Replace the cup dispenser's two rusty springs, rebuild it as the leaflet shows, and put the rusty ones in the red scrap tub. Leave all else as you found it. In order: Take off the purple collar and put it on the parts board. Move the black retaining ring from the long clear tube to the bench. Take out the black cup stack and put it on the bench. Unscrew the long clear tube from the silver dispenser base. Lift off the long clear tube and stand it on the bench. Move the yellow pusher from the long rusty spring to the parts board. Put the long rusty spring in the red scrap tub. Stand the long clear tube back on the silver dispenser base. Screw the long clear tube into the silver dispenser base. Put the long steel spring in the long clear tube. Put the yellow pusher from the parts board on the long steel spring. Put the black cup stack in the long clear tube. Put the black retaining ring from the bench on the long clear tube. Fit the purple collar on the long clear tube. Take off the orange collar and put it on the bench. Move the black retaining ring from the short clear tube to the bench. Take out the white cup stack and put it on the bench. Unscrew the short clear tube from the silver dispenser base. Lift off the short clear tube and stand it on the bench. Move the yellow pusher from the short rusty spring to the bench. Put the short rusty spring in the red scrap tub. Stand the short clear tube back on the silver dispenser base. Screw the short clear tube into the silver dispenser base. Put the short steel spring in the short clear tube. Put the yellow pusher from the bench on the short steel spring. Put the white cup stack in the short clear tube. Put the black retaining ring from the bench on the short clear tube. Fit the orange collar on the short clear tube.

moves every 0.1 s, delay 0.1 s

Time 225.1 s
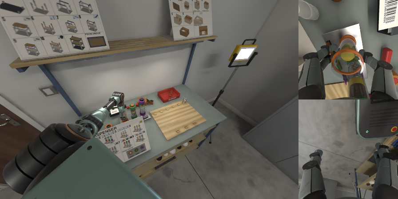C544 R556765193512599509421504562126t500425646i512574647m488574647e535630173 L438687393500600500490500600052t500535645i512466646m488466647e423611317 E535543

L500498499500507500500
hold
hold
hold
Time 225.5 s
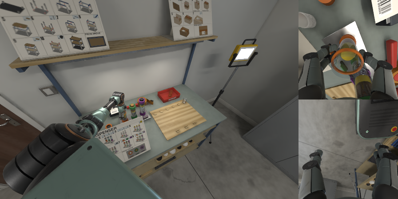C544 R556765193512599509421504562126t500425646i512574647m488574647e535630173 L438687393500600500505500600052t500535645i512466646m488466647e423611317 E535543

L500499499501498500500t500493500i500506500m500507500
L500499499501496500500t500494500i500505500m500504500
L500499498500495500500t500493499i500505499m500505499
L500499499500495500500t500486496i500510498m500511497
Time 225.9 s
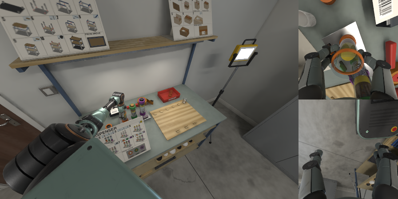C544 R556765193512599509421504562126t500425646i512574647m488574647e535630173 L438687393500600501501499600046t500532646i512469647m488468647e422611317 E535543

L500499499500493500500t500477492i500517496m500518495
L500498499500490500500t500477492m500518495
L500498498500483500500t500476492i500518495m500520495
L500498498500474500500
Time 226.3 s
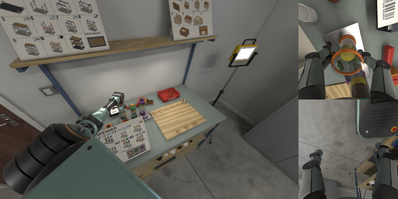C544 R556765193512599509421504562126t500425646i512574647m488574647e535630173 L438687393500600500488500599043t500530645i512470646m488470646e423611317 E535543

L500498498500462500500
L500498498500451500500
L500498498500446500500
L500498498501445500500
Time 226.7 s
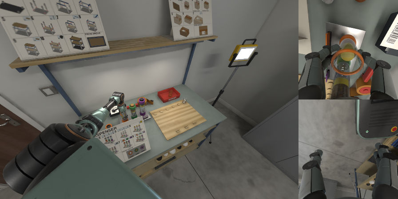C544 R556765193512599509421504562126t500425646i512574647m488574647e535630173 L438687393500600500434500576042t500530645i512470646m488470646e423611317 E535543

L500498498501444500500
L501498498500445500500
L501498498500445500500
L501498498500444500500
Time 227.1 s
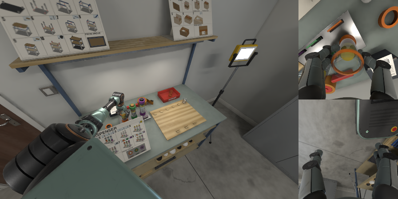C544 R556765193512599509421504562126t500425646i512574647m488574647e535630173 L438687393500600500400500506042t500530645i512470646m488470646e422611317 E535543

L501498498500444500500
L501498498500445500500
L501498498500444500500
L501498499501445500500
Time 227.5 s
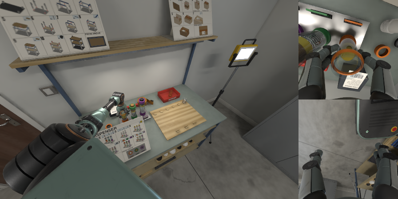C544 R556765193512599509421504562126t500425646i512574647m488574647e535630173 L438687393500600500427500432042t500530645i512470646m488470646e422611317 E535543

L501498499501444500500
L501498499500444500500
L501498499500445500500
L501498499500445500500
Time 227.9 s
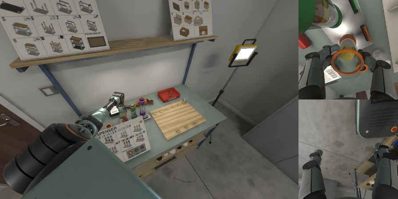C544 R556765193512599509421504562126t500425646i512574647m488574647e535630173 L438687393500600500499500400042t500530645i512470646m488470646e422611317 E535543

L501498499501445500500
L501498500501444500500
L501498500500444500500
L501498500500446499500
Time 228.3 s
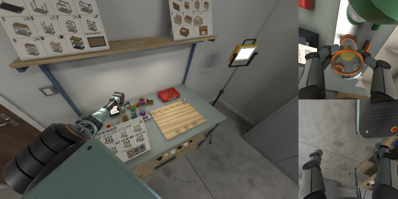C544 R556765193512599509421504562126t500425646i512574647m488574647e535630173 L439686393500600500572500431042t500530645i512470646m488470646e422611317 E535543

L500498500501446500500
L500498500501445500500
L500498499500444500500
L500498499500445500500
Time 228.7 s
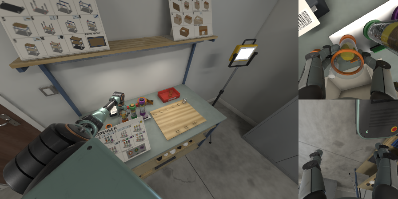C544 R556765193512599509421504562126t500425646i512574647m488574647e535630173 L439686393500600500600500503042t500530645i512470646m488470646e423611317 E535543

L500498499500444500500
L500498499500447500500
L500498499500456500500
L500498499501466500500
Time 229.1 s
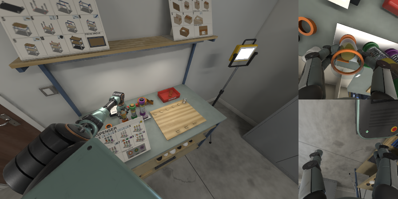C544 R556765193512599509421504562126t500425646i512574647m488574647e535630173 L439686393500600500569500572042t500530645i512470646m488470646e423611317 E535543

L500498499501478500500
L500498499500487500500
L500498499500494500500
hold
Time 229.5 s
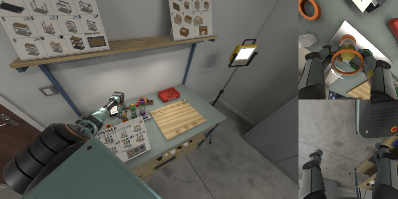C544 R556765193512599509421504562126t500425646i512574647m488574647e535630173 L438686393500600500545500589042t500530645i512470646m488470646e423611317 E535543

hold
L500498499500502500500t500482495i500514497m500515497
L500498499500504500500t500494499i500505499m500505499
L500498499500505500500t500501500i500499500m500499500
